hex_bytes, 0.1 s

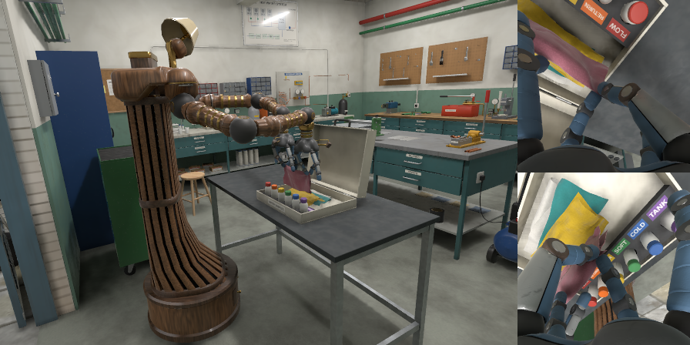R 220 409 1501, -1 100 0, -93 -1 -38, 0, tips 0 -23 177, 115 0 177, 0 -3 177, -116 0 177. L 121 407 1684, 0 100 1, -95 0 -31, 0, tips 0 0 177, 126 0 173, 0 -18 176, -116 0 177. Base. Camera 590, -1 26 97, 100 5 0

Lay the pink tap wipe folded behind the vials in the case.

81F7FE845800800800FFF80080080080080080080080080080080080082080084A800800800FFF800800800800800800800800800800800800800800800
